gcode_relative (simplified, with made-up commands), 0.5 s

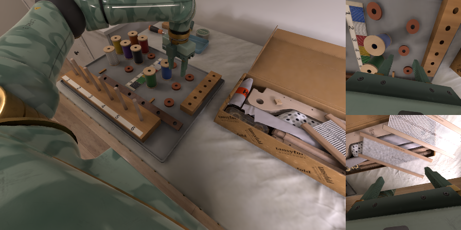R 537 -430 323, 0 0 -100, 0 -100 0, 110. L 565 295 103, -1 2 -100, -11 -99 -2, 52. Base. Head 36 57. Camera 194 41 464, 44 32 -84, 59 -80 0

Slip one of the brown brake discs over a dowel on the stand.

T2 G91 G1 X-1.8 Y-0.6 Z-58.7 A0.0 B0.0 C-0.5 S52.1
